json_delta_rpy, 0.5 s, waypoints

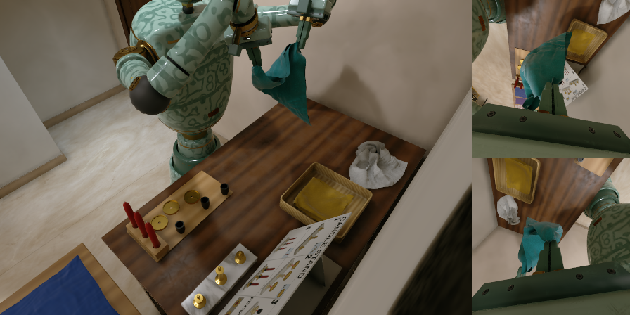R 424 -63 495, -2 40 -92, -81 -54 -22, 1. L 459 96 497, 13 -45 -89, 99 11 9, 2. Base. Camera 897 -651 897, -48 50 -72, 74 67 -2

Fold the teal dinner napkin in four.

{"right": {"grip": 0.00}, "left": {"position": {"x": 0.5, "y": 6.0, "z": -2.8}, "rotation": {"roll": -12.6, "pitch": -3.7, "yaw": -8.5}, "grip": 0.05}}
